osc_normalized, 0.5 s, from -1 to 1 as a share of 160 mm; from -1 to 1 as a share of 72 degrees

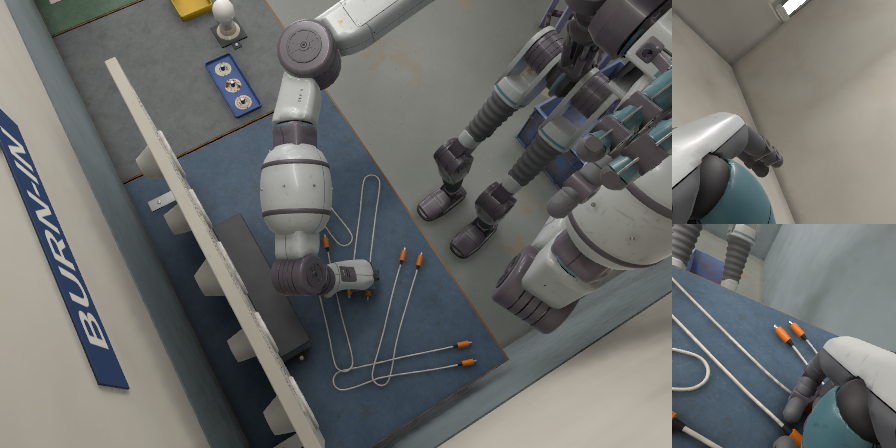R 678 79 799, -1 1 -100, -86 50 1, 6, tips 24 40 133, 26 78 135, 9 54 93. L 640 270 1645, 96 -6 -27, -27 2 -96, 119, tips 21 14 152, 30 -130 154, 6 -130 154. Base. Camera 912 284 2021, -23 -27 -94, -79 62 2

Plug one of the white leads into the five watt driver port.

[0.006, -0.003, 0.002, 0.000, 0.000, 0.000, 1.00, 0.000, 0.025, 0.000, 0.005, -0.029, 0.001, 0.000, 0.000, 0.000, 0.000, 0.000, 0.000, 0.000, 0.000, 0.000, -1.00, 0.000, 0.000, 0.000, 0.000, 0.000, 0.000, 0.000, 0.000, 0.000, 0.000, 0.000, 0.000]
